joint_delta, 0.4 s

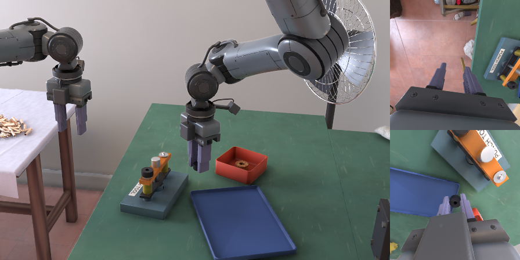R joints 18 31 -59 88 -61 -54 -29, 315 -152 95, 1 0 -100, 60 80 0, 27. L joints -15 6 -7 104 -66 -86 -106, 284 167 154, 0 0 -100, 0 -100 0, 42. Torso joints 699. Base. Camera -756 -457 702, 87 26 -42, 30 -95 3

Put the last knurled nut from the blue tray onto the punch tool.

R618481354496472557137490 L500499501500500500500500
